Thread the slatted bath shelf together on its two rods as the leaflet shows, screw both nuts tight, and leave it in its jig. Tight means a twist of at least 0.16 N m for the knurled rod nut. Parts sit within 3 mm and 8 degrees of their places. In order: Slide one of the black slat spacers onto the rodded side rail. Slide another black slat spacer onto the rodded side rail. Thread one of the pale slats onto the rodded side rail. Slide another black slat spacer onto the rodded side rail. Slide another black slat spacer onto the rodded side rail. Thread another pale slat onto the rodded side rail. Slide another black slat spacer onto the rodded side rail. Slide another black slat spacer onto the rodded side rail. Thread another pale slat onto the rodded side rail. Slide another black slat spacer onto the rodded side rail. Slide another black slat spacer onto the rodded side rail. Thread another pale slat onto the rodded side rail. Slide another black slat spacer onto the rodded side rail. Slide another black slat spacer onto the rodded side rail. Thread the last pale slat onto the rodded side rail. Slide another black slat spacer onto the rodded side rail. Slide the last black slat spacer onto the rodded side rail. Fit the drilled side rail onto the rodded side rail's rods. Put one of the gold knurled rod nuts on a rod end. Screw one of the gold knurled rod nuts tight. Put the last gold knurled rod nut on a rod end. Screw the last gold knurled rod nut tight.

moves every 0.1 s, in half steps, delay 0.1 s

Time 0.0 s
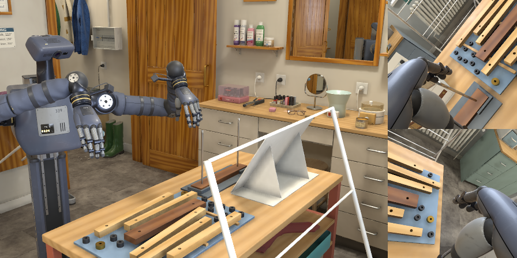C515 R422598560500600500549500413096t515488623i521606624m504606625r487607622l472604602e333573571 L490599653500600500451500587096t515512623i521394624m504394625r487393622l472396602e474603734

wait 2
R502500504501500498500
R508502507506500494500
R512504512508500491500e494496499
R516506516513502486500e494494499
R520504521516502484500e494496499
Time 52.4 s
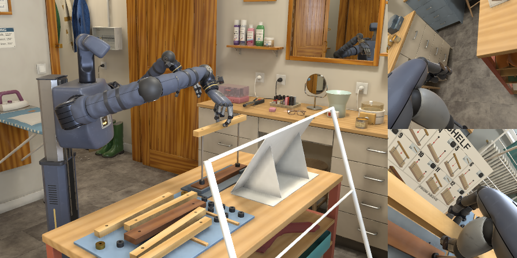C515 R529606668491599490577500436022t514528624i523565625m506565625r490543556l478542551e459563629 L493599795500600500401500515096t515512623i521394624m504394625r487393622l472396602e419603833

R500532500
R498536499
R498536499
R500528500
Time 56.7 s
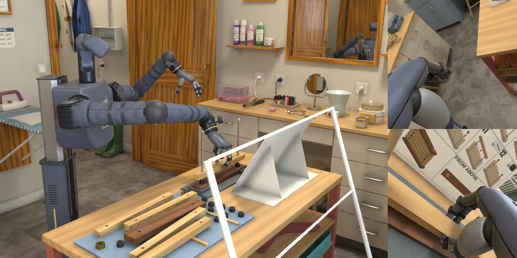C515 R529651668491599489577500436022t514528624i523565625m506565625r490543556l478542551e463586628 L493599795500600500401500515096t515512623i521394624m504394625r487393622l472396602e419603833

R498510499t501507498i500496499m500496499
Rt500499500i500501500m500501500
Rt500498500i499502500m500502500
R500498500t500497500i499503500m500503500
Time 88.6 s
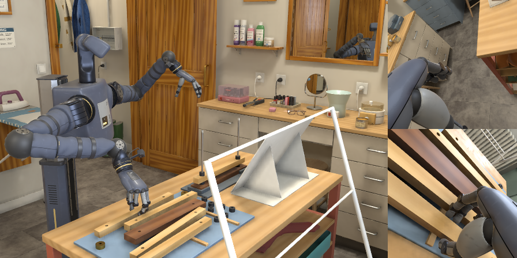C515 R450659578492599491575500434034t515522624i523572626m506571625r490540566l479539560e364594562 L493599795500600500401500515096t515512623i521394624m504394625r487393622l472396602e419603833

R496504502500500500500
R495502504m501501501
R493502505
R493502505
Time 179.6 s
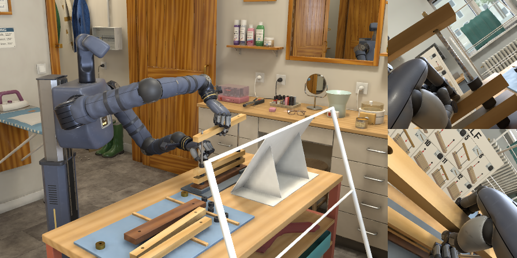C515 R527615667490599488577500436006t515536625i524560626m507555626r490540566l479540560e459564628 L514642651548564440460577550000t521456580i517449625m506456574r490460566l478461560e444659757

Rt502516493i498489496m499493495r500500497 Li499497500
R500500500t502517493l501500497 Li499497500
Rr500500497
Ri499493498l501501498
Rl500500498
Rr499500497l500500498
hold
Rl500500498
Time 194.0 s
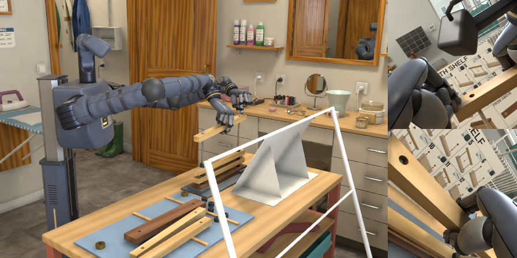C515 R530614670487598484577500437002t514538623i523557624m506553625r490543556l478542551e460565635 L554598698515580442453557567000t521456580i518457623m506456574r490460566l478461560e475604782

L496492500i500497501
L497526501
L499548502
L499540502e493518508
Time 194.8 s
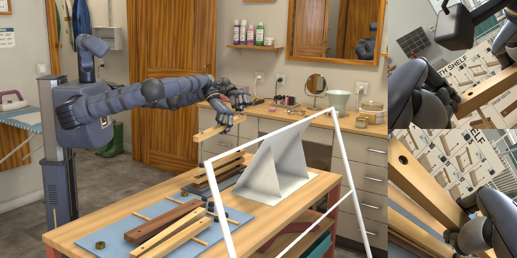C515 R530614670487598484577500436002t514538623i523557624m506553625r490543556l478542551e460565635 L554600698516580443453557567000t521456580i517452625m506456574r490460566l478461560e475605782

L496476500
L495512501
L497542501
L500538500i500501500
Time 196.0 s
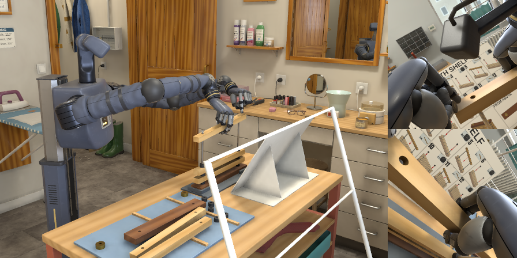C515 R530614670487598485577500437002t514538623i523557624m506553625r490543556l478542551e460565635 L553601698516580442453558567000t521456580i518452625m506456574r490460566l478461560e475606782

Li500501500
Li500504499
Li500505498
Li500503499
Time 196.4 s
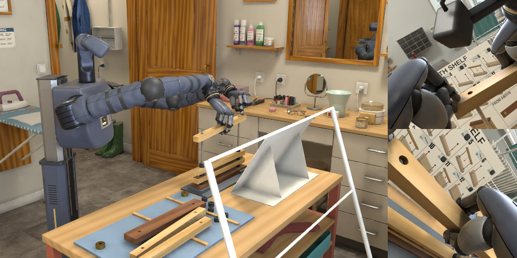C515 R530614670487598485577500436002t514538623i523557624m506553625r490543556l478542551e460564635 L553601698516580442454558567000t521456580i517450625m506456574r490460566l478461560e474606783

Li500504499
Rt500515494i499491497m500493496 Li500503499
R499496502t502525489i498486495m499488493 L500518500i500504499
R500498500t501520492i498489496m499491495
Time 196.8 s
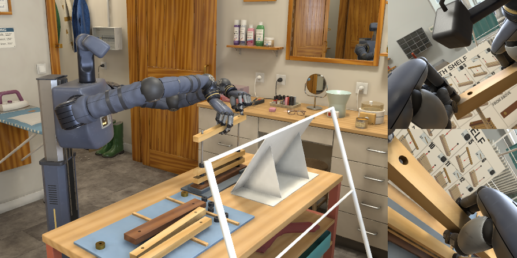C515 R530615670487598484577500436001t514538623i524556624m506552624r490543556l478542551e460564635 L553601698516580442454558567000t521456580i517451625m506456574r490460566l478461560e474606783

R500498500t500506498i499497499m500498499
Rt500499500i499502500m501502501 Li501504498
Rt500497500i500503500m501503501 Li501505498
Rt500497500i500503500m500504501
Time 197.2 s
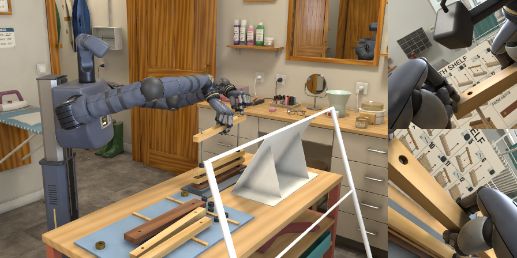C515 R530614670488598484577500436006t514536623i523559624m506555625r490543556l478542551e460564635 L553601698516580442454558567000t521456580i517450625m506456574r490460566l478461560e474606783

Rt499496500i500504500m500504500 Li501507498
Rt500486501i500514501m500514500r500498503l501498502 Li501508498
Ri500516501m500518499r500497504l500499502 Li501509497
Rt501490501i500510501r500498505l501498506 Li501507497
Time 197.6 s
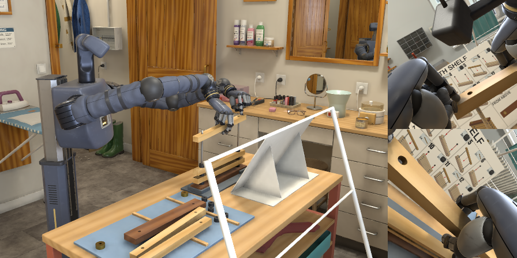C515 R529614670488598484577500437029t514525624i523571625m506567625r490541558l478540553e460564635 L553601698517580442454559567000t521456580i517450625m506456574r490460566l478461560e474606783

Ri500502500m500506500l500499503
Rr500501504
Rr500501504l501499503 Li500504499
hold
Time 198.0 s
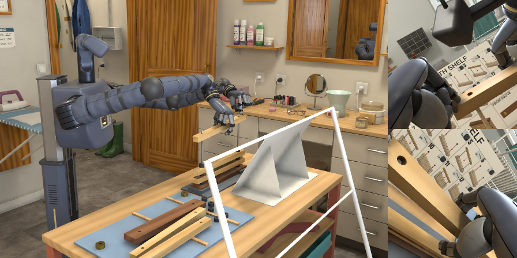C515 R530614670488598484577500437038t515521624i523573625m506574625r490541563l478539556e460564635 L553601698516580442454558567000t521456580i517452624m506456574r490460566l478461560e474606783

Rr500500502
Rr500499501l500500501
Li501505498
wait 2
R501502498
R494502490
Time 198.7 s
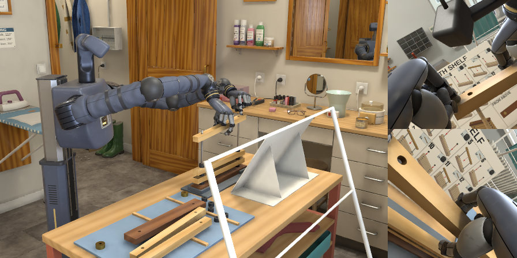C515 R529614670488598484577500437038t515521624i523573625m506574625r490540566l479539559e460564635 L553601698516580442454558567000t521456580i517452624m506456574r490460566l478461560e474606783

R486502480
R479502469499500502500
R473504463
R468504460
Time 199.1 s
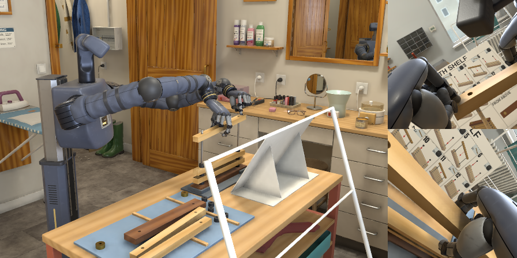C515 R525615664487598484577500437038t515521624i523573625m506574625r490540566l479539559e458563627 L553601698516580442454558567000t521456580i517452624m506456574r490460566l478461560e474606783

R466506459
R468506460
R470506464 Li500504499
R478504471e484490468
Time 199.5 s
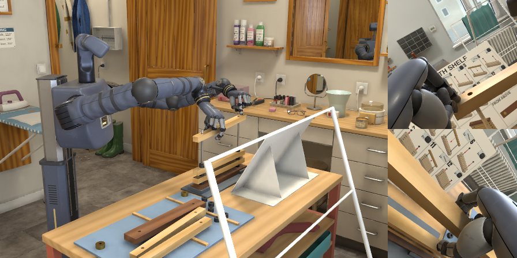C515 R517616656487598484577500437038t515521624i523573625m506574625r490540566l479539559e455562615 L553601698516580442454558567000t521456580i517452624m506456574r490460566l478461560e474606783

R484502479 Li500503499
R493502489
Li501505498
hold
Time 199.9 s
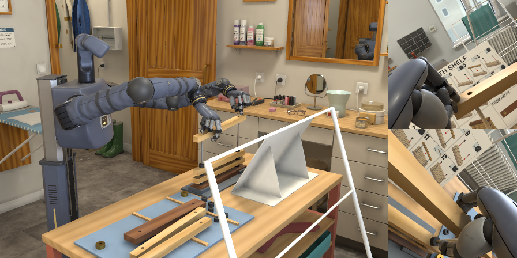C515 R515616653487598484577500437038t515521624i523573625m506574625r490540566l479539559e453561612 L553601698516580442454558567000t521456580i517450625m506456574r490460566l478461560e474606783

Rt500504500i500497500m501497500 Li501506498
Rt500505500i500496500m501496500
Rt500505500m500496500
Rt500505500i500496500m500496500 Li501507497
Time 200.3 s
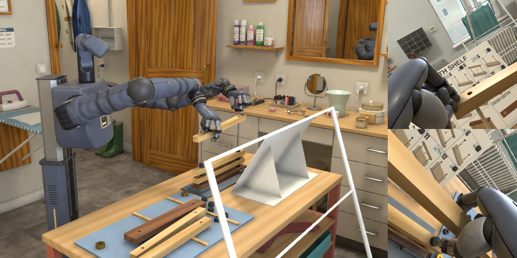C515 R515616653487598484577500437030t515525624i523570625m507570625r490540566l479539559e453561612 L553601698516580442454558567000t521456580i517451625m506456574r490460566l478461560e474606783

Rt500504500i500496500m500496500
Rt500504500i500496500m500496500
Rt500504500i500496500m500496500 L503518499i501505498
Rt500504500i500496500m500496500 Li500504499
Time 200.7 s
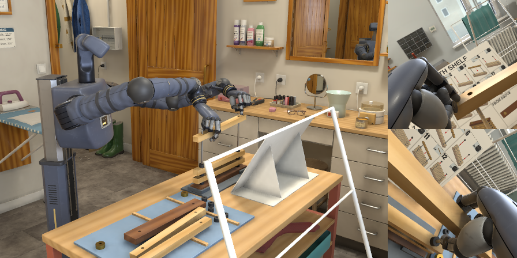C515 R515616653487598484577500437020t515530624i523565625m506565625r490540566l479539559e453561612 L553601698517580442454559567000t521456580i517450625m506456574r490460566l478461560e474606783

Rt500504500i500496500m500496500 Li500505499
Rt500504500i500496500m500496500 Li501506498
Rt500504500i500496500m500496500 Li501509497
Rt500504500i500501500m500496500
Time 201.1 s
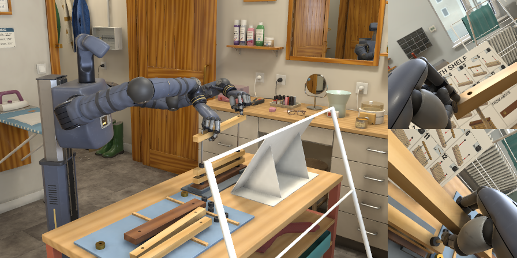C515 R515616653487598484577500437011t515535624i524562625m506560625r490540566l479539559e453561612 L553601698516580442454558567000t521456580i517451625m506456574r490460566l478461560e474606783

Rt500505500m500495500 Li501510496
Rt500500499m500495500
Rt500499500m500495500
Rt501508497i500497499m500497498 Li502509496
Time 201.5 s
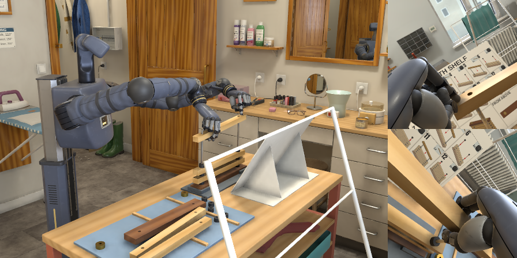C515 R515616653487598484577500437009t515536624i524563625m507556626r490540566l479539559e453561612 L553601698516580442454559567000t521456580i517452625m506456574r490460566l478461560e474606783

Rt502521492i499490497m499493495r500500498l500501498
Rt504532485i498485495m499488492r500500497l501500497 Li502510496
Rt504531485i498486495m499487493l501501497 Li501507497
Rt503528486r500500497l501501497
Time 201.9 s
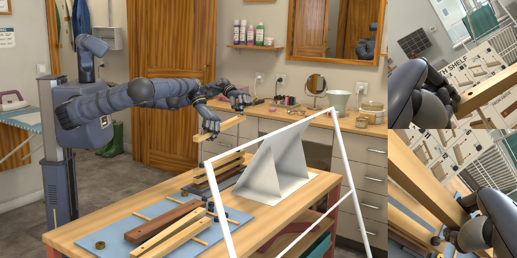C515 R515616653487598484577500437000t516542623i523559624m507554623r490540563l479539556e453561612 L553601698517579442454559567000t521456580i518451625m506456574r490460566l478461560e474606783

Li501509497
Rr500500497l500500498 Li501507498
Rl500500498 Li501508497
Li501510496
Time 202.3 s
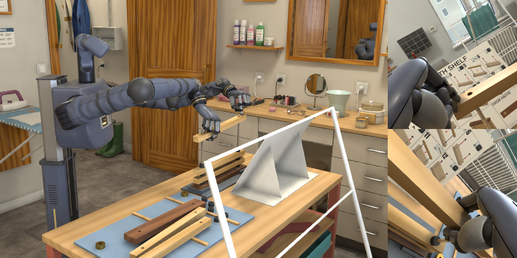C515 R515616653487598484577500437000t516541623i524558624m508554623r490541561l479540554e453561612 L553601698516580442454558567000t521456580i517452624m506456574r490460566l478461560e474606783

Rr500500497l500501498
Li501508497
hold
Rr500501497l500501499
hold
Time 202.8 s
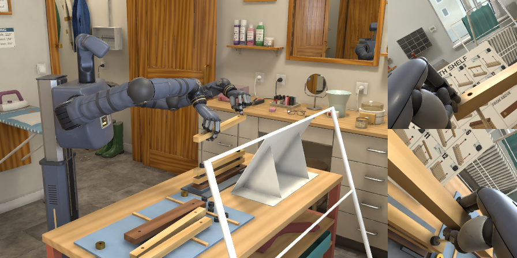C515 R515616653487598484577500436000t516541623i524558624m508554623r490542557l478542551e453561612 L553601698516580442454558567000t521456580i517453624m506456574r490460566l478461560e474606783

Li501507497
hold
Rr499501498
Li501508497
hold
L502522501i501507497
L502528501i501506498
L502532501i501505498
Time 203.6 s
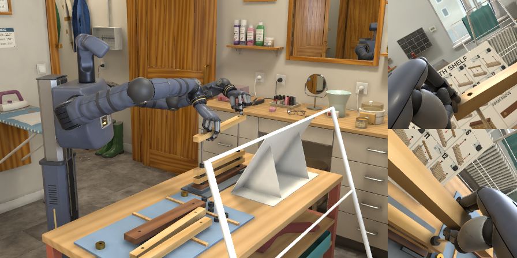C515 R515616653487598484577500436000t516542623i524558624m508554623r489543556l478542551e453561612 L553601698517579441454559567000t521456580i517453624m506456574r490460566l478461560e474607783

L502534501
L503538499i500505498
L504542498
hold
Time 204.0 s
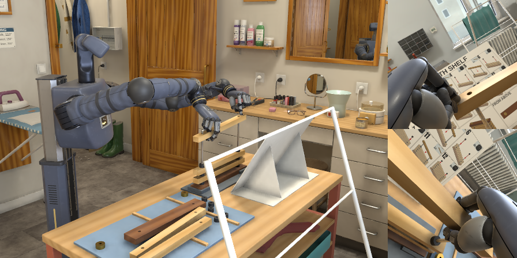C515 R515616653487598484577500436000t516542623i524558624m508554623r489543556l478542551e453561612 L552601698517579441454560566000t521456580i517452625m506456574r490460566l478461560e474607783

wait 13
Rt502527487m498489495
hold
Li501506498
Li501505498
hold
hold
Li500505498
Li500504498
hold
hold
Li500503499
hold
hold
hold
hold
hold
hold
hold
hold
hold
hold
Li500503498
hold
hold
Rt502526488i497487495m497488494
hold
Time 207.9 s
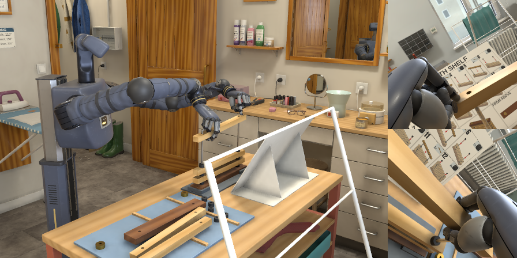C515 R515616653487598484577500436000t516542623i524559624m508554623r489543556l478542551e453561612 L552602698517579441454560566000t521456580i517450625m506456574r490460566l478461560e474607784

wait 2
Li500503499
hold
L505534496
L505526496
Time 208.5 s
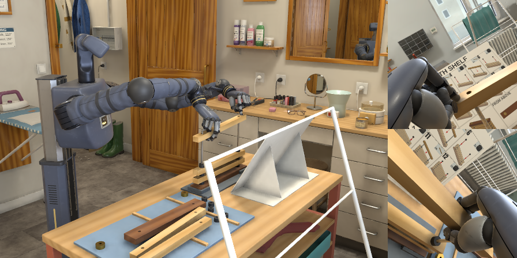C515 R515616653487598484577500437000t515542623i523559624m506554624r489543556l478542551e453561612 L552602698517579441454559566000t521456580i517449625m506456574r490460566l478461560e474607784

L507522495i500503499
L507518495
L507518495
R500496500 L507518495
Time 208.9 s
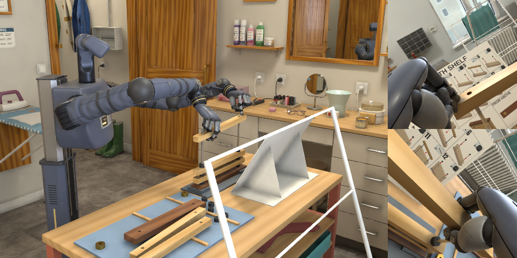C515 R515616653487598484577500437000t515542623i523559623m506554623r489543556l478542551e453561612 L553601698516579442454559567000t521456580i517451625m506456574r490460566l478461560e474607783

R499496502 L507518495
L508520493
R499498502 L508520493
R498498503 L508520493i499498500
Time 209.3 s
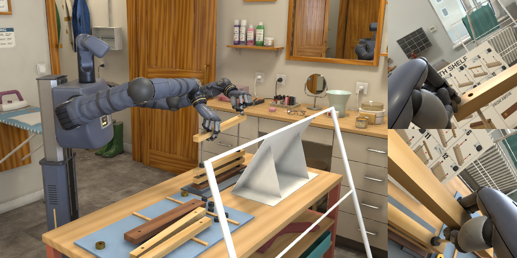C515 R515616653487598484577500437000t515542623i523559624m506554624r489543556l478542551e453561612 L554601697516580442454558567000t521456580i518455624m506456574r490460566l478461560e475606781

hold
Li499497500
Li499496501
hold
Li499495501
Li498495501
Rt502525488i498486494m499489494 Li498494501
R500496500 L502516501i498493502
R504496498t501519492i499489496m500491496 L499510502
R504496498t500507498i500497500m500497499 L499504502i498492502
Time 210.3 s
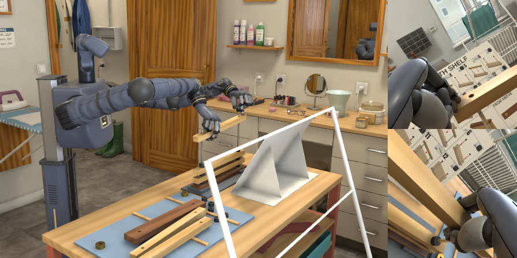C515 R515616653487598484577500437000t515542623i522558623m505554623r489543556l478542551e453561612 L554601697516580442454558567000t521456580i517452625m506456574r490460566l478461560e475606781

R504496498t500499500i500501501m500501500 L499496502
Rt500498500i500502500m500502500 L497494501
R502498501t500498500i500503500m500503500 L497494501
R505498507t500498499i500504500m500504500 Li499499500
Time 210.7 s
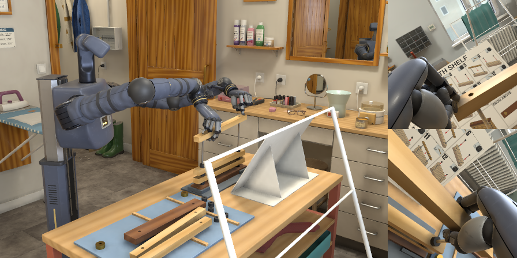C515 R516616652487598484577500437006t515538624i523561624m506557624r489543556l478542551e453561612 L554601697516580443453557568000t521456580i517449625m506456574r490460566l478461560e475605782

R510498515t500493500i500507501m500507500r500498504l501498502 L499496502i500502499
R517498522501500498500t501492500i500505501m500508501r500499504l501497503
R523500527t501492501i501501501m500505501r501498507l501498506
R529498533503500499500t500496501i501497501l500500504 Li500498501
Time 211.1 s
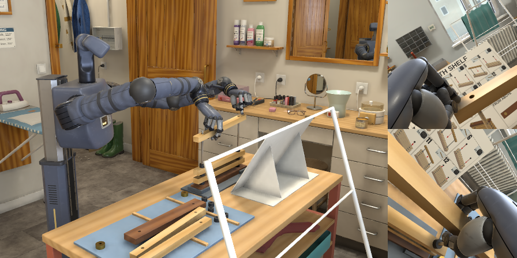C515 R519615656488598484577500436020t515530624i523567625m506565625r490541559l479539554e455562617 L554600697516580443453557567000t521456580i517454624m506456574r490460566l478461560e475605782

R531496539504500498500t500499500i500497500r500500504l500500503 Li500498501
R531496541t500501500r500500502l500500502
R531498539502500497500r500500502
R528498535r500500502l500500502
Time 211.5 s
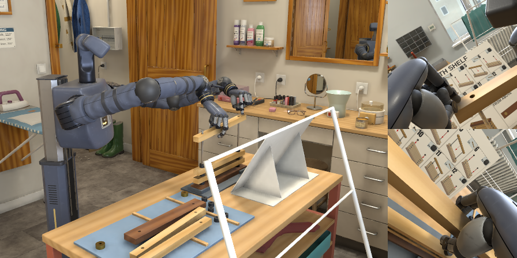C515 R525615664488598486577500436021t515528624i523564625m506565625r490541564l478539558e459564626 L554600697516580443453557567000t521456580i518452625m506456574r490460566l478461560e475605782

R525496528502500497500r500500502
R517496522
R512498516
R507500508
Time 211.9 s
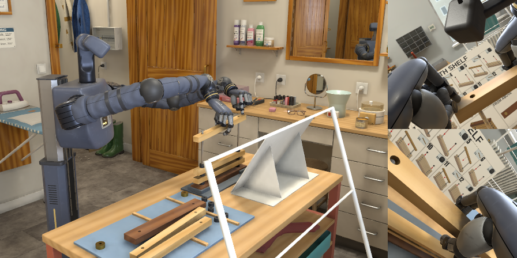C515 R530614670490599487577500436021t515529624i523564625m506565625r490541566l478539559e460565633 L554600697516580443453557567000t521456580i517452625m506456574r490460566l478461560e475605782

hold
hold
hold
hold
hold
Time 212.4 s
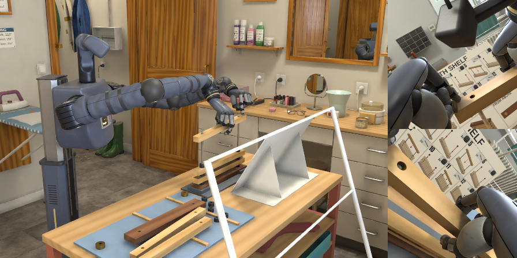C515 R531614671490599487577500436021t515529624i523564625m506565625r490541566l478539559e460565634 L554600697516580443453557567000t521456580i518452625m506456574r490460566l478461560e475605782

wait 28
L500510500
L500520500
L500516500
hold
L501502498i500502499
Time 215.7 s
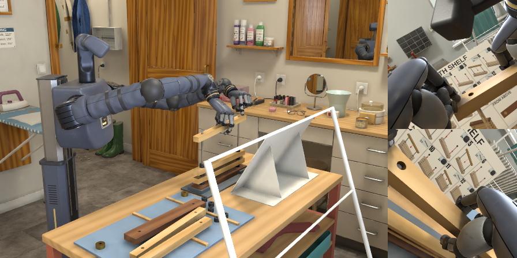C515 R530614671490599487577499436021t515529624i523564625m506565625r490541566l478539559e460565633 L553601698516580442454558567000t521456580i517450625m506456574r490460566l478461560e475606782

L501494498
L501494498
Li499500500
L499506502i500500501
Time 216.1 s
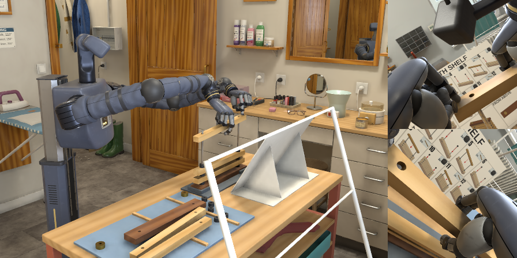C515 R531614670490599487577500436021t515529624i523564625m506565625r490541566l478539559e460565633 L554601697516580443453557567000t521456580i517452624m506456574r490460566l478461560e475606782

L499516502
L500514500
hold
L501502498
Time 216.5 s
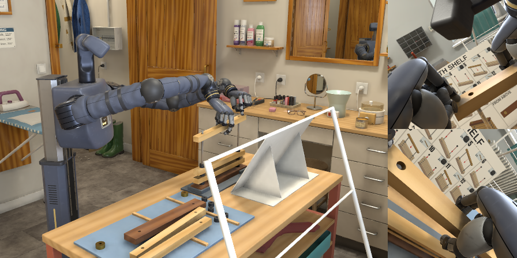C515 R530614671490599487577499436021t515529624i523564625m506565625r490541566l478539559e460565633 L553601698516580442454558567000t521456580i517451625m506456574r490460566l478461560e475607782

L501494498i500502499
L501494498
hold
L500506500i500499500
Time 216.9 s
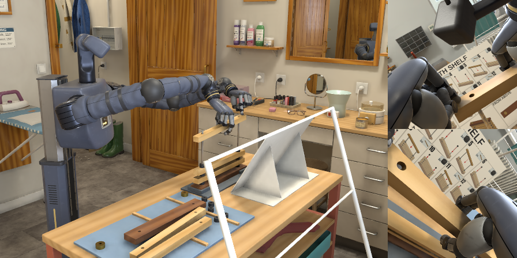C515 R531614671490599487577500436021t515529624i523564625m506565625r490541566l478539559e460565633 L554601697516580443453557567000t521456580i518454624m506456574r490460566l478461560e475606782

L500516500
L500516500
L500512500
L501504498
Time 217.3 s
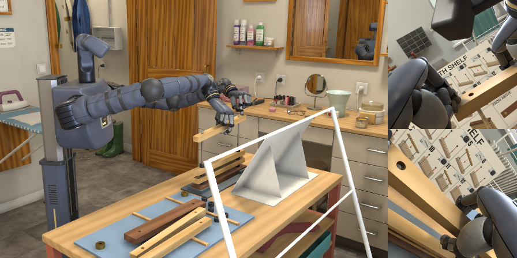C515 R530614671490599487577499436021t515529624i523564625m506565625r490541566l478539559e460565633 L553601698516580442454558567000t521456580i518454624m506456574r490460566l478461560e475607782

L501496498e501490503
L501494498e501490503
L500498500
L500508500
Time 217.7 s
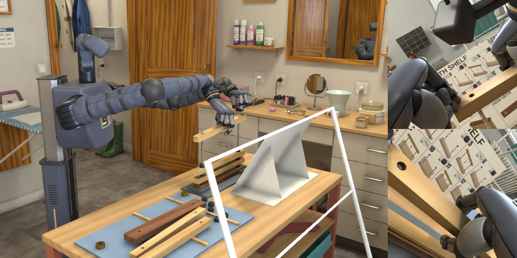C515 R531614671490599487577500436021t515529624i523564625m506565625r490541566l478539559e460565633 L554601697516580443453557567000t521456580i518455624m506456574r490460566l478461560e475605782

L500516500i500499500
L500514500
hold
L501504498i499499500
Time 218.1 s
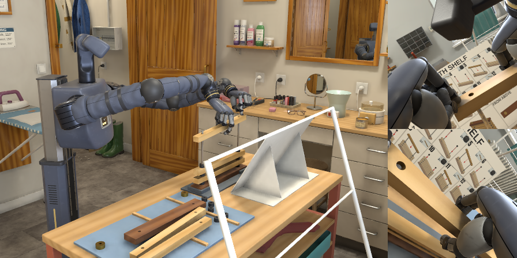C515 R530614671490599487577499436021t515529624i523564625m506565625r490541566l478539559e460565633 L553601698516580442454558567000t521456580i518454624m506456574r490460566l478461560e475606782

L501496498
L501494498
L500496500
hold
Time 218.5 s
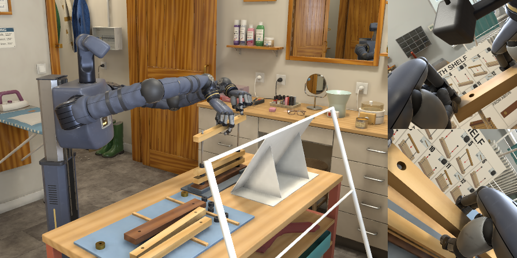C515 R531614671490599487577500436021t515529624i523564625m506565625r490541566l478539559e460565633 L554601697516580443453557567000t521456580i518455624m506456574r490460566l478461560e475605782

Li500499500
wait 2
L500488500i500499500
L500484500
L500510500
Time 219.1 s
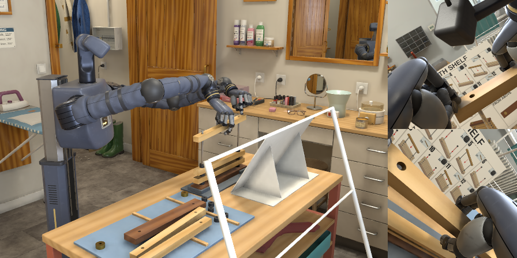C515 R531614671490599487577500436021t515529624i523564625m506565625r490541566l478539559e460565633 L554599698516580442453557567000t521456580i518455623m506456574r490460566l478461560e475604782

L500536500
L500510500
L500478500
L501474498
